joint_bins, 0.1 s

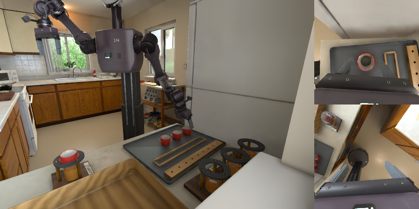R joints -9 139 37 122 -75 51 150, 374 -239 514, 0 0 -100, 0 -100 0, 110. L joints -41 4 31 115 11 -89 101, 137 490 75, -29 29 -91, 70 72 1, 75. Torso joints 872. Base. Camera 1059 557 452, -93 -27 -26, -27 96 -1

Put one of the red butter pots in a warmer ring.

128 128 128 128 128 128 128 255 129 129 126 124 129 131 129 174 128 128 128 128
